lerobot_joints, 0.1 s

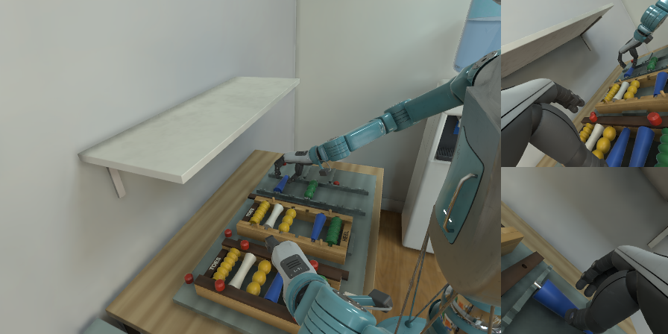R joints 49 40 -69 98 -7 -55 78, 591 -191 72, 40 0 -91, 91 0 40, 31, tips 15 24 124, 22 69 126, 4 70 125. L joints -13 69 5 118 107 -33 -38, 420 283 170, 20 -39 -90, -70 59 -41, 96, tips 15 12 123, 21 -106 124, 4 -106 125. Torso joints 303. Base. Camera 315 623 618, 39 -77 -50, -91 -42 -6
{"right_j1.pos": 48.7, "right_j2.pos": 40.0, "right_j3.pos": -69.3, "right_j4.pos": 98.4, "right_j5.pos": -6.9, "right_j6.pos": -55.2, "right_j7.pos": 78.4, "right_grip.pos": 32, "right_thumb_x.pos": 15.3, "right_thumb_y.pos": 23.8, "right_thumb_z.pos": 124.5, "right_index_x.pos": 21.6, "right_index_y.pos": 69.4, "right_index_z.pos": 126.0, "right_middle_x.pos": 3.7, "right_middle_y.pos": 69.5, "right_middle_z.pos": 125.5, "left_j1.pos": -12.5, "left_j2.pos": 69.0, "left_j3.pos": 5.0, "left_j4.pos": 118.3, "left_j5.pos": 106.6, "left_j6.pos": -33.5, "left_j7.pos": -38.3, "left_grip.pos": 100, "left_thumb_x.pos": 15.2, "left_thumb_y.pos": 12.0, "left_thumb_z.pos": 123.1, "left_index_x.pos": 21.2, "left_index_y.pos": -105.6, "left_index_z.pos": 124.2, "left_middle_x.pos": 4.1, "left_middle_y.pos": -106.2, "left_middle_z.pos": 125.3, "t1.pos": 302.9, "forward.pos": 0.0, "left.pos": 0.0, "turn_left.pos": 0.0}

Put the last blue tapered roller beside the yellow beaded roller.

{"right_j1.pos": 48.0, "right_j2.pos": 39.1, "right_j3.pos": -69.3, "right_j4.pos": 96.3, "right_j5.pos": -8.1, "right_j6.pos": -53.9, "right_j7.pos": 79.0, "right_grip.pos": 32, "right_thumb_x.pos": 15.6, "right_thumb_y.pos": 24.1, "right_thumb_z.pos": 124.5, "right_index_x.pos": 21.6, "right_index_y.pos": 69.4, "right_index_z.pos": 125.9, "right_middle_x.pos": 3.7, "right_middle_y.pos": 69.6, "right_middle_z.pos": 125.4, "left_j1.pos": -12.5, "left_j2.pos": 69.0, "left_j3.pos": 5.0, "left_j4.pos": 118.3, "left_j5.pos": 106.6, "left_j6.pos": -33.5, "left_j7.pos": -38.3, "left_grip.pos": 100, "left_thumb_x.pos": 15.1, "left_thumb_y.pos": 11.9, "left_thumb_z.pos": 123.1, "left_index_x.pos": 21.2, "left_index_y.pos": -105.6, "left_index_z.pos": 124.3, "left_middle_x.pos": 4.1, "left_middle_y.pos": -106.1, "left_middle_z.pos": 125.3, "t1.pos": 302.9, "forward.pos": -0.1, "left.pos": 0.0, "turn_left.pos": 0.0}
